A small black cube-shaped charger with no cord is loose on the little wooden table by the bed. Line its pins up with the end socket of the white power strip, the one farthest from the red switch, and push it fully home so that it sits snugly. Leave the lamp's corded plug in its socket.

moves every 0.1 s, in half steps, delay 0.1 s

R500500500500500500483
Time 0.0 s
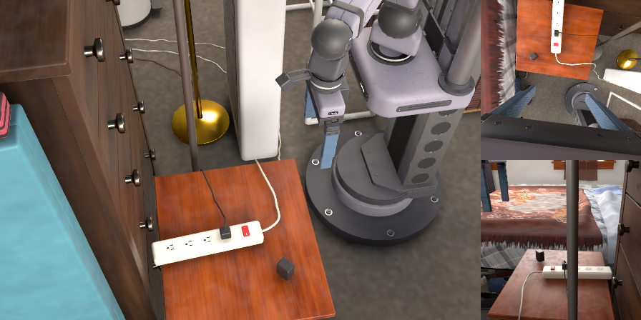C554 R535745438500600499486501599128e575676503

R497506495500498500500
R496516487499496503481
R492530475500490504500
R491544462499484507484
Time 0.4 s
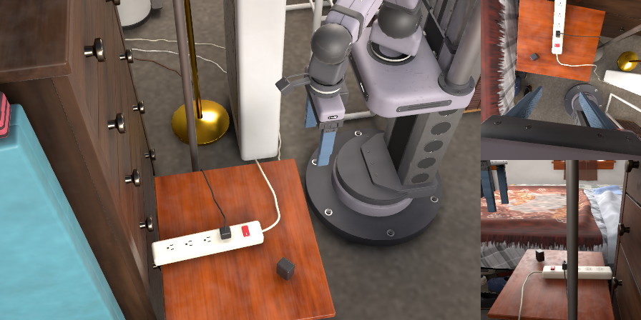C554 R534747436499600499484501599095e575676503

R485558450497478512500
R483568442496470515483
R480572436494466516500
R479572434493464517500
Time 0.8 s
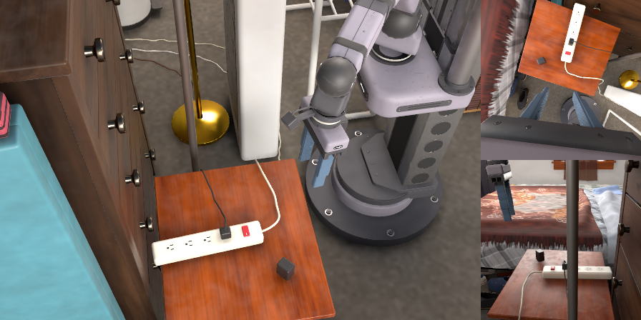C554 R531760425490599496465500594062e574680496

R479572434491462518500
R481574434488462517500
R479574434487464515500
R481576438487466515500
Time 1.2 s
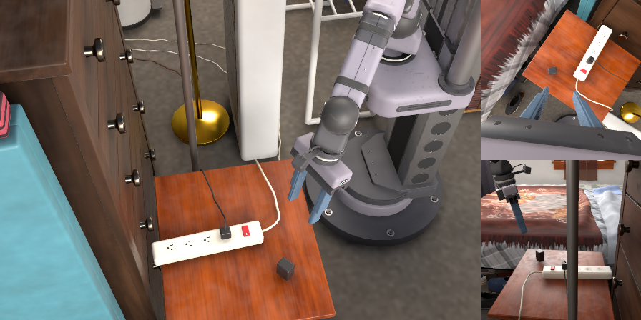C554 R527776411481597486441500581062e572686488

R482572444490472511500
R483566455491480509500
R485554469494488505500
R490542483496494502500
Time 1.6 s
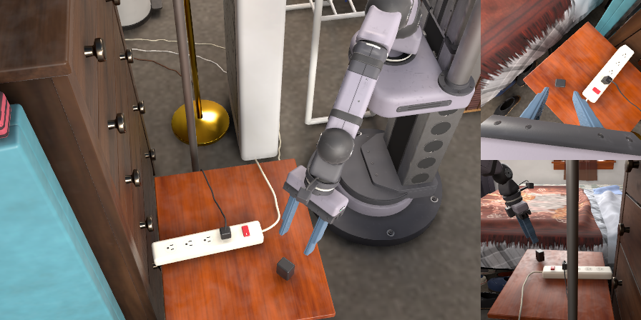C554 R523791400477594476427500569062e570694481

R493526490
R496514495
hold
hold
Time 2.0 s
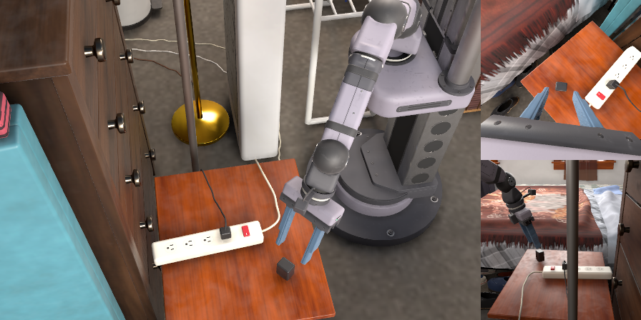C554 R522796398477594475426500568062e568698479

R500502500
R496512497
R493524495
R489540492
R488550488500498500500
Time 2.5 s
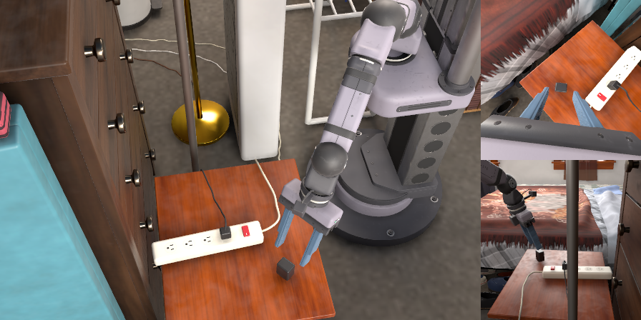C554 R521798398477594475426500568062e567699478

R486556485
R486554485
R490544489
R492532493
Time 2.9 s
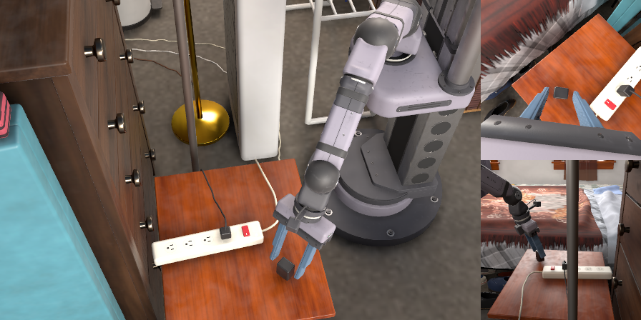C554 R518810395477594475426500567062e564708474

R495518494
R496510497
hold
hold
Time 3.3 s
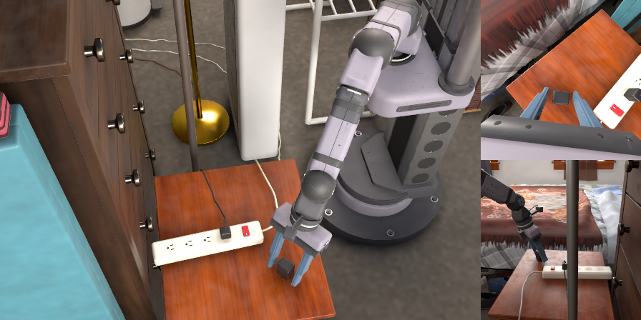C554 R517814393477594475426500567062e563712472

hold
R500500500500500500460
R500500500500500500460
R500500500500500500460
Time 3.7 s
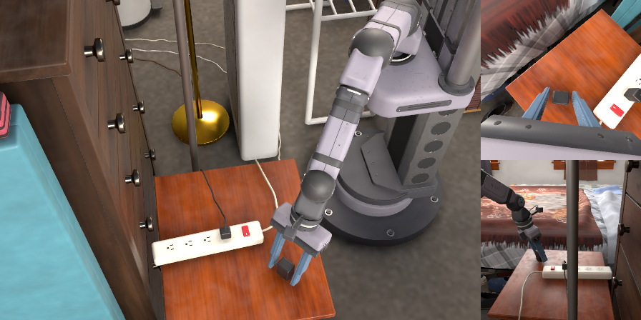C554 R517815394477594475426500567041e563712472

R500500500500500500490
R500500500500500500490
R500500500500500500490
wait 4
R502496499500494500500
R502492499500484500500
R499490498500474500500
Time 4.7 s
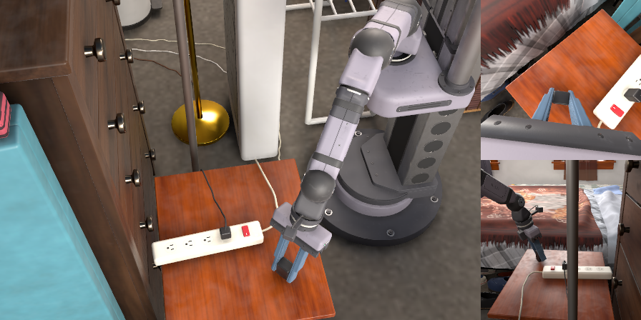C554 R517814394478594474425500566035e563712472

R499494498500466500500
R502498499500460500500
R504500500500454500500
R504500498499450498500
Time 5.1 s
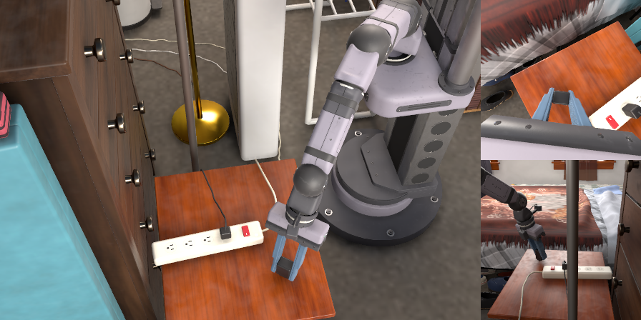C554 R517813393484594470411500546035e561711474

R504500498499450498500
R502500499500450500500
R503500501500452500500
R503504501500456500500
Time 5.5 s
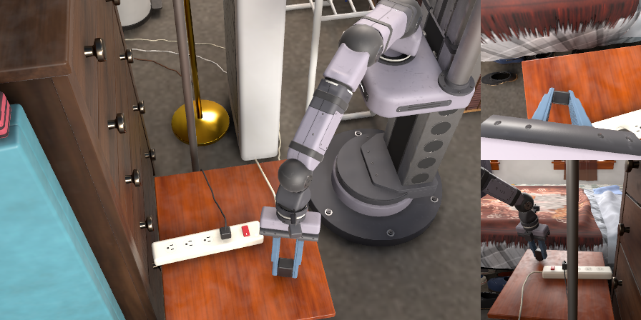C554 R518813393496594466401500511035e557713475

R502506499500462500500
R502506499500470500500
R500506500500480500500
R501504502500490500500
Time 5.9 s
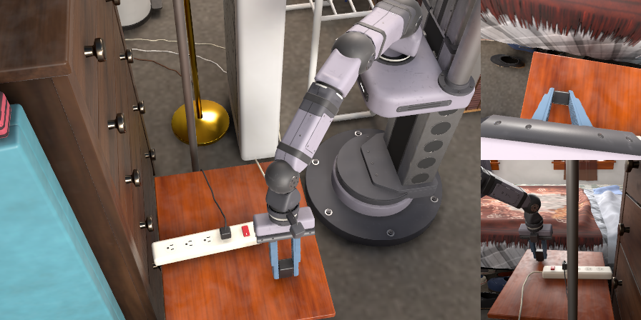C554 R518814393506594466402500483035e554718475

hold
hold
hold
R500500500500500500535
hold
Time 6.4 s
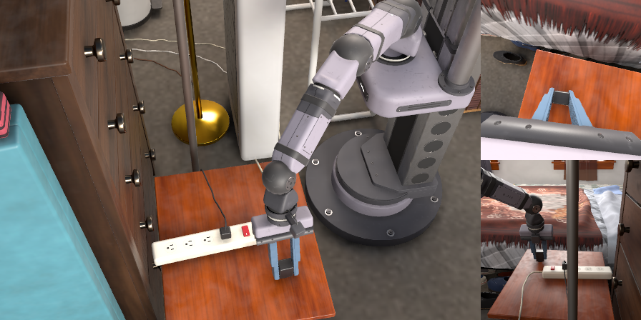C554 R518814393507594467402500478035e553719475

hold
hold
hold
R498500501500510500500
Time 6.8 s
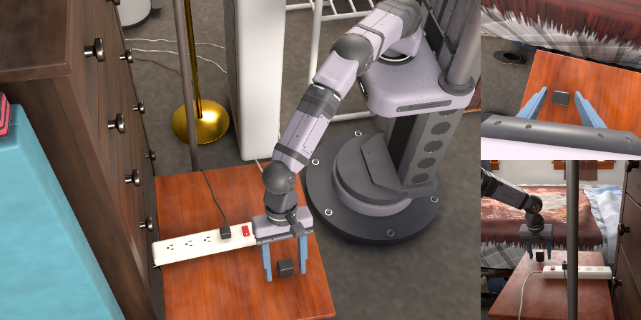C554 R518814393507594467402500478070e553719475

R498500501500520500500
R498496501500534500500
R498496501500544500500
R497494499500552500500
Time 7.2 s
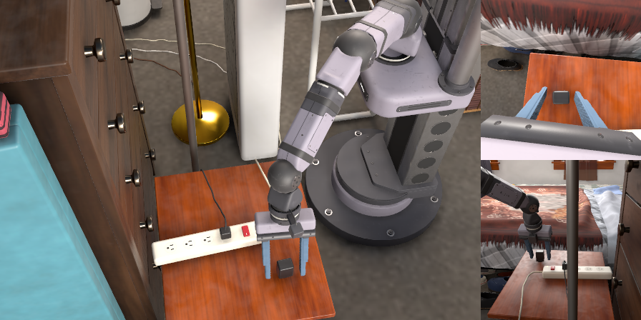C554 R518814393501594466400500497070e555716475

R497496499498556501500
R497496499496558502500
R498496501496560502500
R498496501496558502500
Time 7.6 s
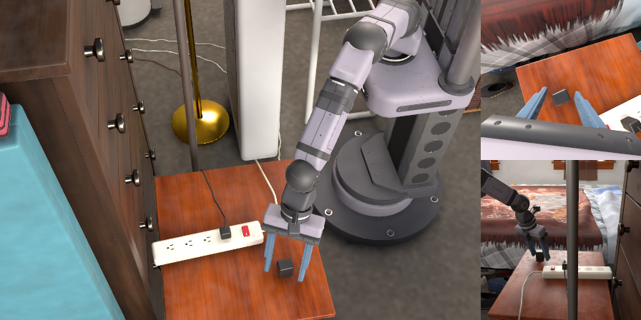C554 R517813393487593467407500538070e559710475

R498496501495556504500
R496496502493552508500
R498498501491550509500
R496500502492546511500
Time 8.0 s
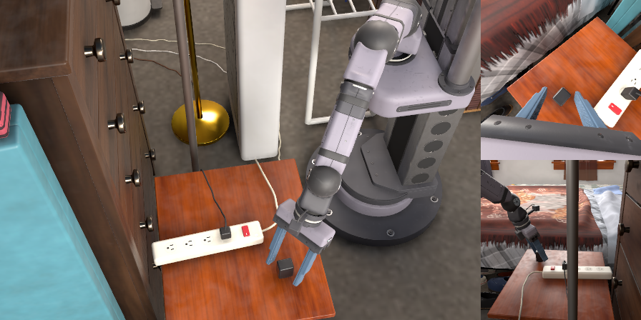C554 R517813394473592471426500567070e565708473

R496500502491544513500
R498502501490542516500
R498500501490540520492
R498500501490536525500
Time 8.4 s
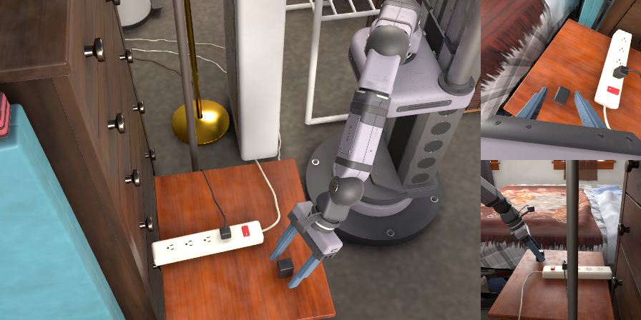C554 R517813394456587476452500588070e570709470

R498498501490532529484
R498498501490526529500
R500496500491518527500
R500498500494510520500
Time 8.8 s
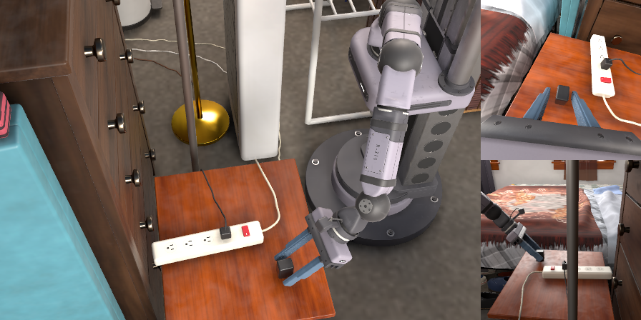C554 R516812394434573483475500597054e577714466

R502500499497504512500
hold
hold
hold
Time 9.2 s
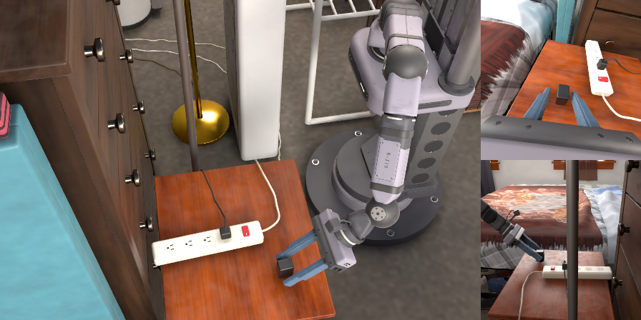C554 R517812394428567484478500598054e580717464

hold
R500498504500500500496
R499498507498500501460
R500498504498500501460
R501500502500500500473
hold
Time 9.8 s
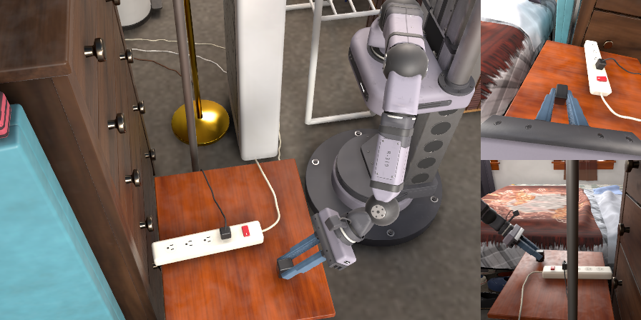C554 R517812395427567483478501598027e580716464

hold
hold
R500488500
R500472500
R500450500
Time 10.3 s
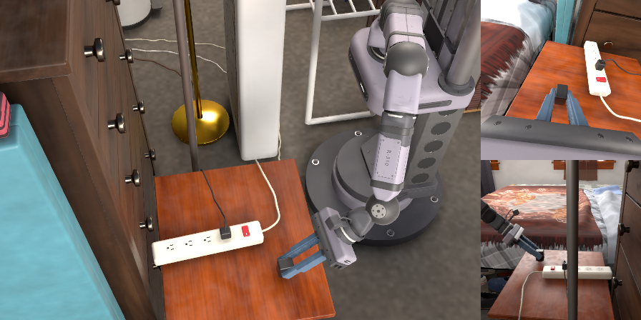C554 R517810395427567483478500598027e580715465

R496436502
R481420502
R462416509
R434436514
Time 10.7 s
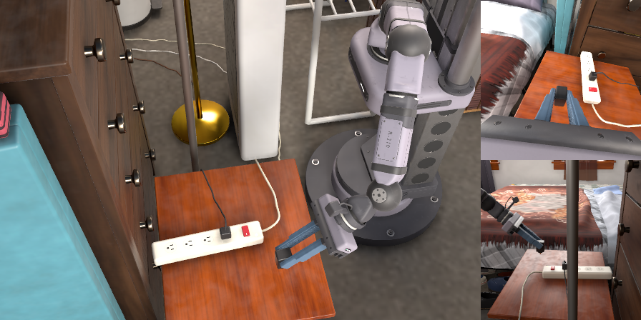C554 R514796396428567483478500597028e580707468

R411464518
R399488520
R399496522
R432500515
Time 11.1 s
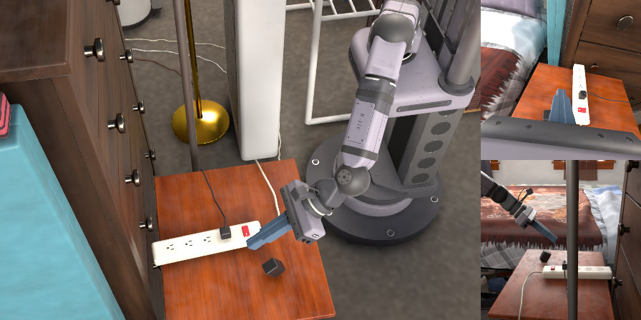C554 R498789399428567484478500598000e572703473

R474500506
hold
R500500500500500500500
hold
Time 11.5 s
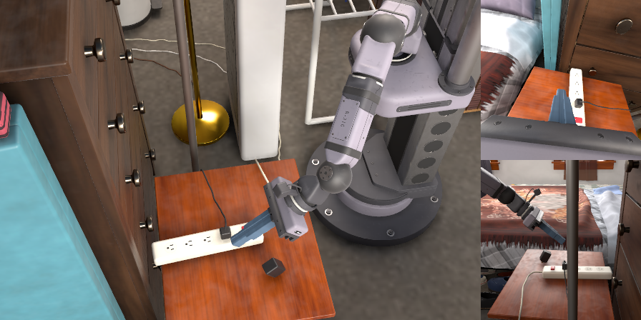C554 R489789401428567483478500598000e568705474

hold
hold
R513502498502498495540
R527506496503494488540
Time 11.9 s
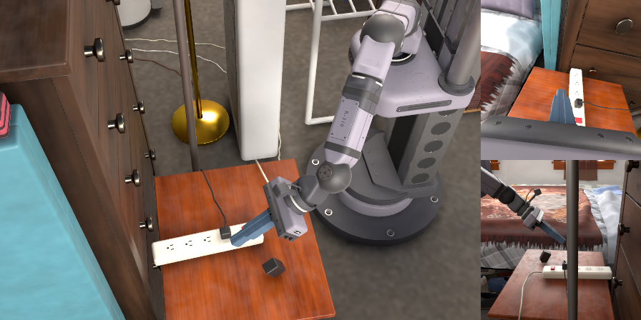C554 R489789401428567484478500598000e567705474

R540508492506492480540
R548510490508488471526
R559512489511484463500
R562514490512484461500
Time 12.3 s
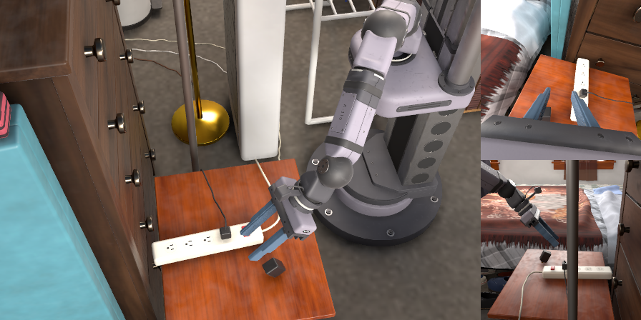C554 R497790399439577482472500596054e568703475

R562518490513484463500
R558522492513484467500
R546522494508490476500
R531520496505494487500
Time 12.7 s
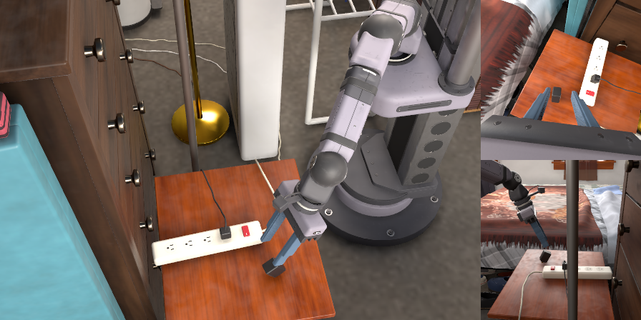C554 R511794397465592485460500591054e566705474

R517514498504496494500
R507508501501500497500
R503504501
R500500500
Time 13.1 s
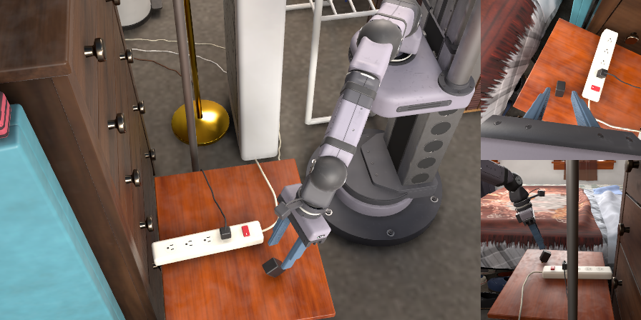C554 R514797397469594486458500591054e566707473

hold
hold
R495514498500498500494
R491530495502498499500
R485550492501500497500
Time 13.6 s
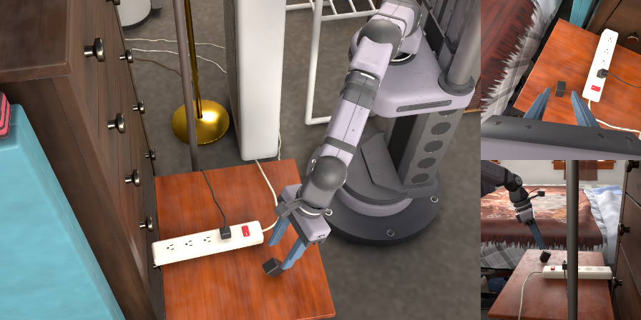C554 R514797397469594486458500591054e566708473

R480562492
R481556493
R488540493
R493522495
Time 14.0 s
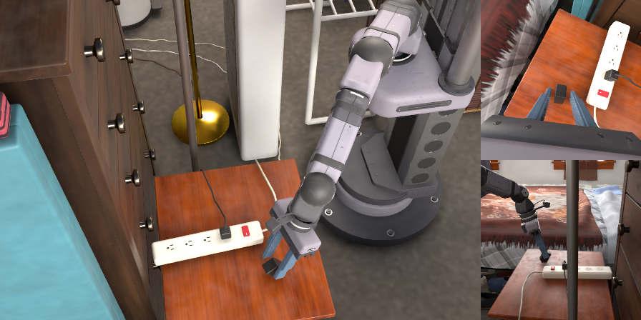C554 R510809395471595486458500591048e563717470

R496512497
hold
hold
R500500500
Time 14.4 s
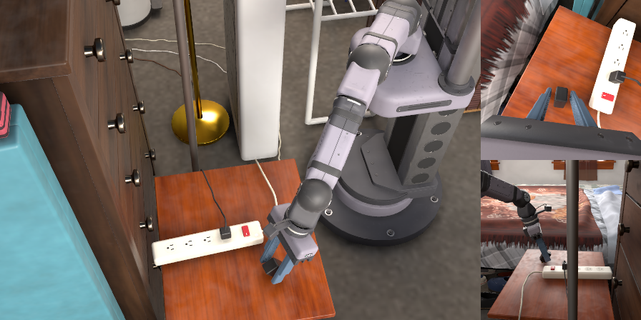C554 R509813395471595486458500591048e562720469

hold
R500500500500500500460
R500500500500500500460
R500500500500500500464
hold
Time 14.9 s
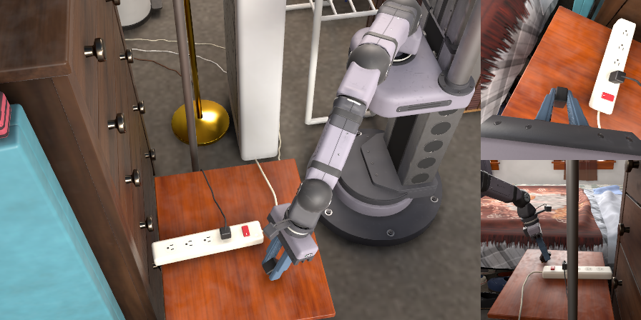C554 R509813395470595486458500591027e562720469

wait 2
R500488500
R500472500
R498450501501500502500
R494434501500502504500
R473420504495504509500
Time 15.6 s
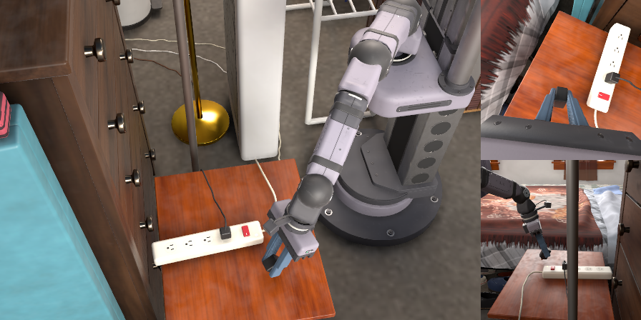C554 R509809395470594486458500591027e563717470

R447420510494506514500
R417444518492508520500
R399472522492510524500
R390490526492510524500
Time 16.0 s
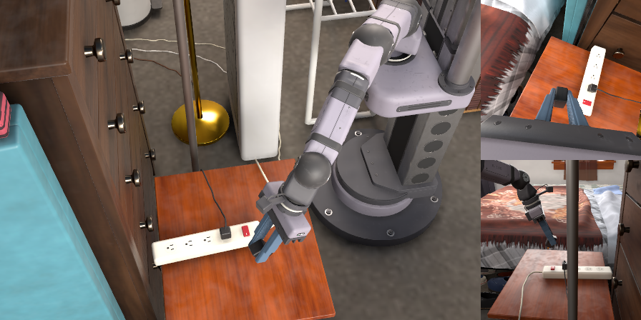C554 R499792397460590483462500592027e562710474

R390492524491510527500
R388494525491510527500
R390496524492510526500
R390498524492510526500
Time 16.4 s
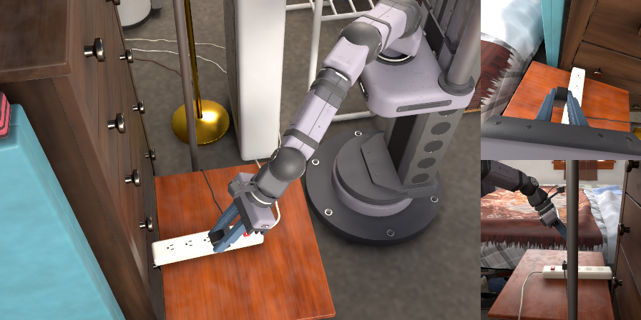C554 R475790402443580482469500595027e556712476

R394502524494510525500
R408516522494508520500
R428532517494506516500
R458538509496504511500
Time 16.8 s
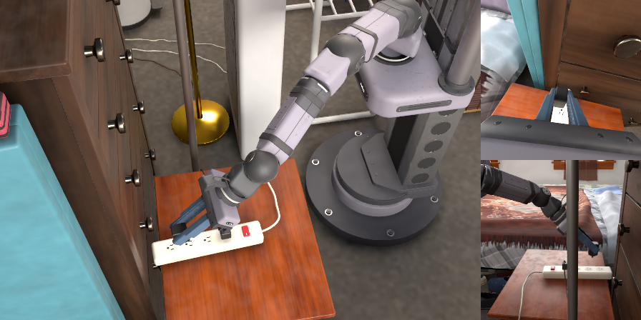C554 R453791407430569483476499597027e549722477

R481536502499502507500
R496522500
R500512500
R502504499
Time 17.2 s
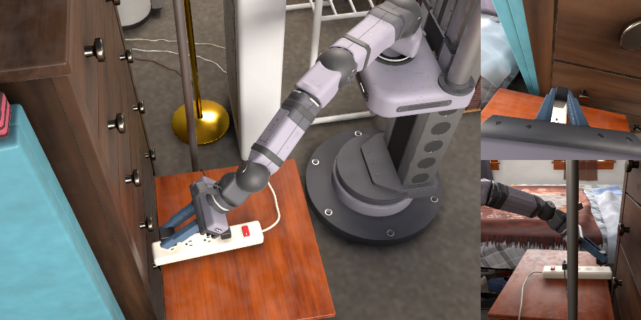C554 R447798409426565483478500598027e546730477

hold
hold
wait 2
R500506500
R499510503501500497500
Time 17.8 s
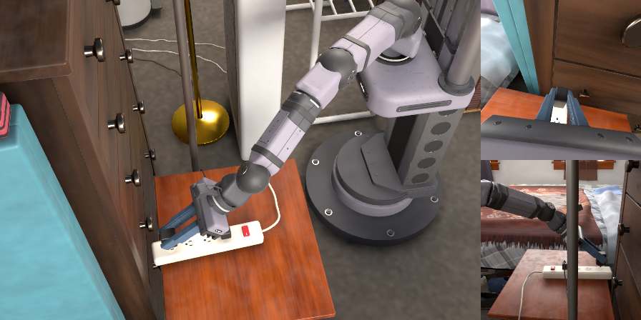C554 R447798409426565483478500598027e547730477

R499516503
R498516501
R499514498
R500510500
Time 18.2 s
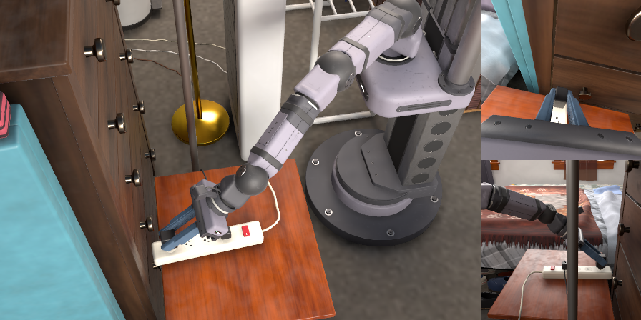C554 R447801409427566484478500598027e546733477

R503510501
R503512501499500498500
R503518501
R504526503
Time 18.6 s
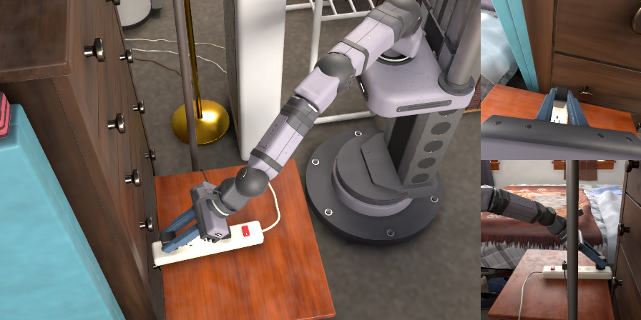C554 R447803409426566483478500598027e546734476

R504536503
R504542505
R504542505
hold
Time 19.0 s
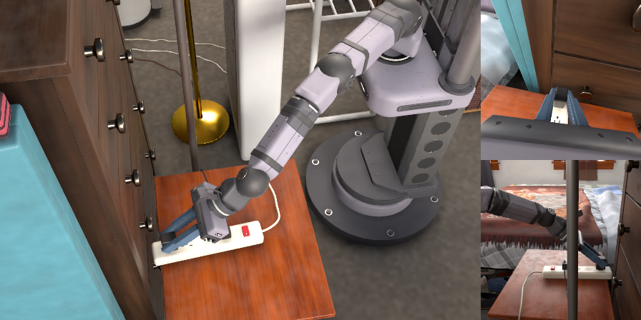C554 R447803409426565483478501598027e546734476

hold
R504528503
R504514503
R501504502
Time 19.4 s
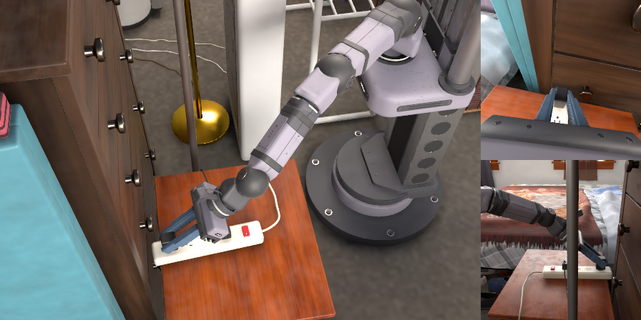C554 R447803409426565483478501598027e546734476

R501498502
R501496502
hold
hold
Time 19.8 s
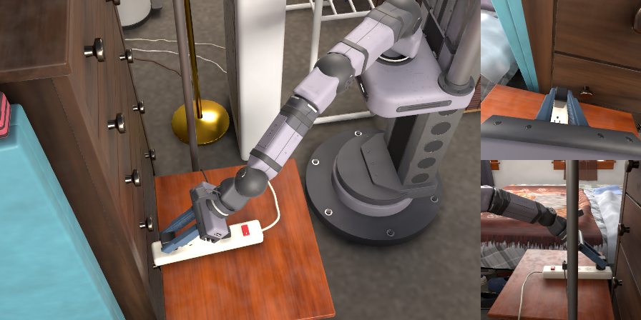C554 R447803409427566483478500597027e546734477

R500498500500500500523
hold
R505492502
R511482504
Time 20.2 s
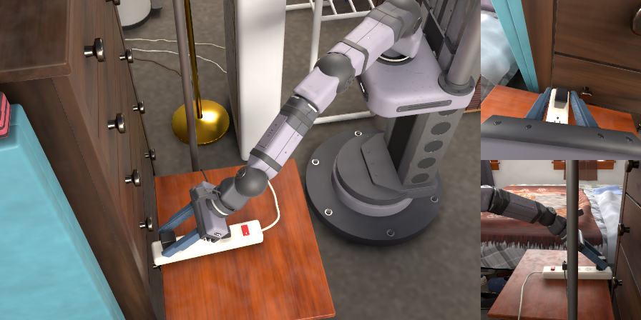C554 R447803409426566483478500597050e546734477

R520464504
R527452505
R535446508
R538446510
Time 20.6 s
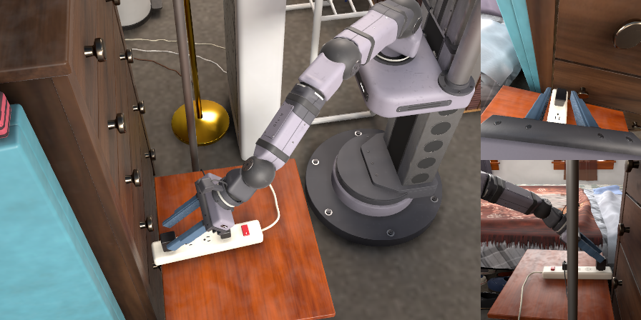C554 R451794410426565483478500597050e548723477

R536454509
R530466508
R520480506
R512486503
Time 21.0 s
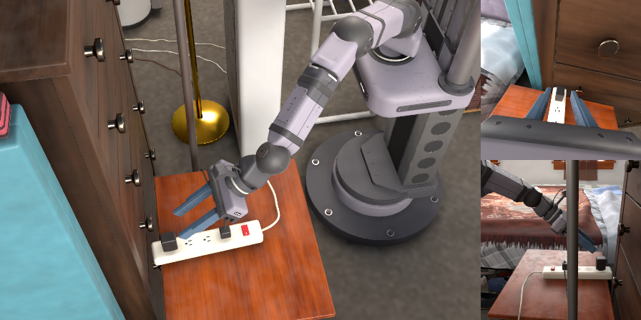C554 R458785411426566483478500597050e553710479

R505494502
R503500501
hold
hold
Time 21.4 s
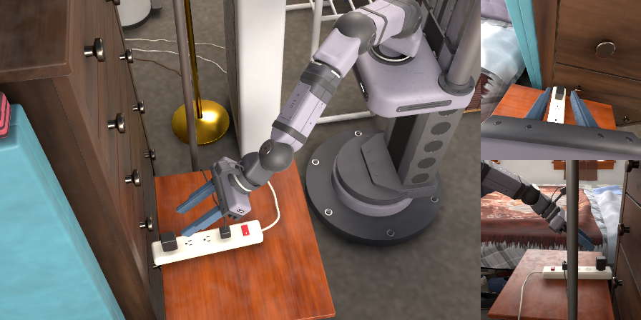C554 R459784412427566483478500598050e554708480

hold
hold
R500500500
hold
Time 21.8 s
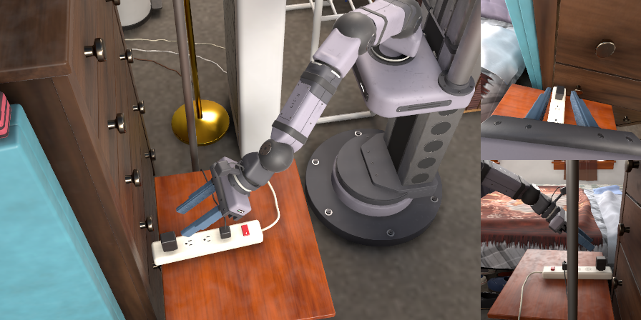C554 R459784412427566483478500598050e554708480

hold
hold
hold
hold
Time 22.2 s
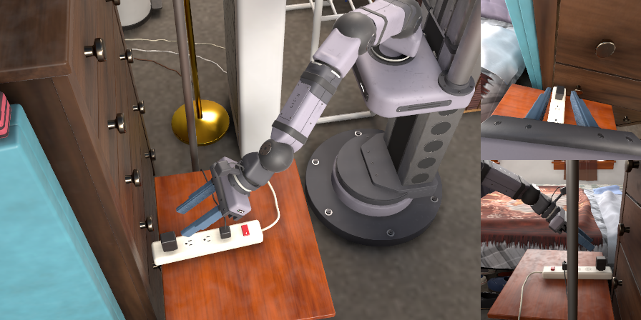C554 R459784412427566483478500598050e554708480

done
